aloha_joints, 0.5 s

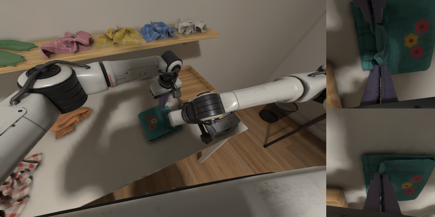R joints 86 44 -102 134 -129 72 87, 412 -102 842, 43 18 -88, -20 98 10, 5. L joints 88 -8 -96 61 -99 86 91, 521 -65 839, 15 10 -98, -37 93 4, 4. Torso joints 315. Base. Head -9 51. Camera 145 -12 1278, 62 -10 -78, -15 -99 0
[1.533, -0.133, -1.679, 1.060, -1.729, 1.501, 1.582, 0.03, 1.504, 0.775, -1.780, 2.335, -2.257, 1.261, 1.517, 0.04, 0.315, 0.000, 0.000, 0.000, -0.154, 0.887]

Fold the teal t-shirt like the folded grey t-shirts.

[1.511, -0.181, -1.689, 0.983, -1.737, 1.484, 1.566, 0.05, 1.478, 0.809, -1.796, 2.327, -2.293, 1.235, 1.504, 0.05, 0.315, 0.000, 0.000, 0.000, -0.154, 0.887]
